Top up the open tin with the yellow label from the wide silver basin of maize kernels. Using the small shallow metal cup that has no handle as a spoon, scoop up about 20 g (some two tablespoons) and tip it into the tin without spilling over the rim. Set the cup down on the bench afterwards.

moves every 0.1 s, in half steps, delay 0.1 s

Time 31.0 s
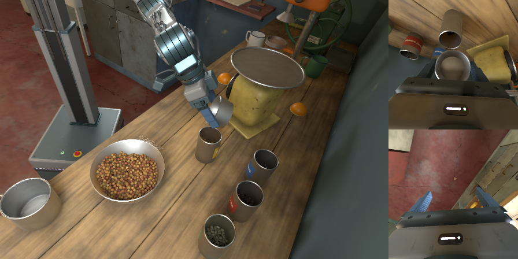C546 R284593315500600500600500500110e284571399 L526603358551586499501501600082e478570446

L433514540495450551500
L434520539492450551500
L438530537488452551500
L441536533486450549500
L446544530482450549500
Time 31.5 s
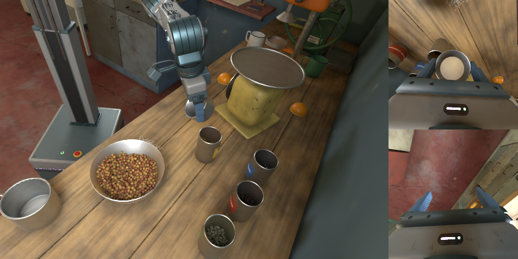C546 R285593315500600500600500500110e284571399 L513608365516599505467501594082e483567450

L452548524478450546500
L459554519474450545500
L465556517471450543500
L469560512468450541500
L476562509464452538500
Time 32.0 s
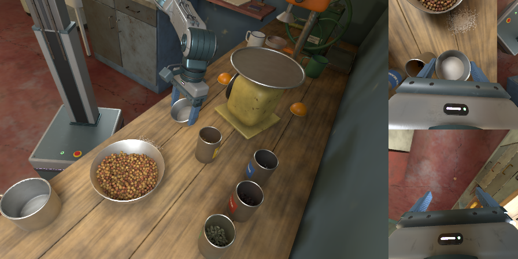C546 R285593315500600500600500500110e284571399 L505619369485598487436500577082e489563464

L481566506461452536500
L485568504464452533500
L490572503471464523500
L495572504482476514500
L495558504
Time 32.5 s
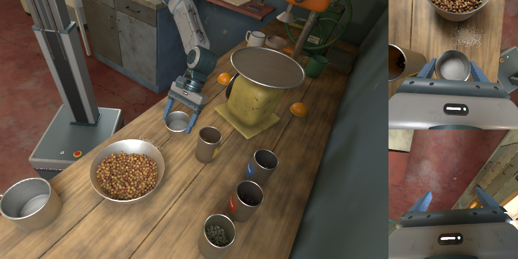C546 R285592315500600500600500500110e284571399 L502634369473587460417500556082e489564475

L496538502
L496516502
hold
hold
L498502503
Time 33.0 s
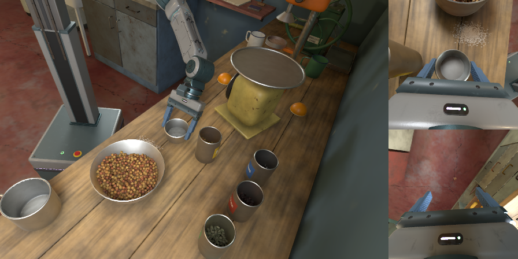C546 R285593315500600500600500500110e284571399 L502639369473586457416500554082e487567475

R499498502
L498500503
L497496500500500500500
hold
hold
hold
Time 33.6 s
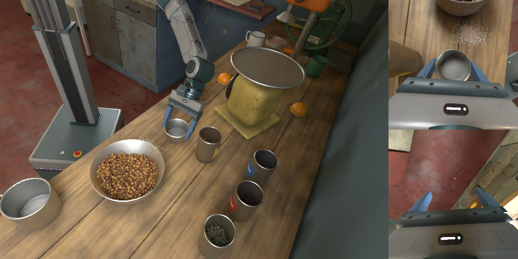C546 R285593315500600500600500500110e284571399 L502639369472586458416500554082e487567475

hold
L498496503498500499520
hold
hold
hold
hold
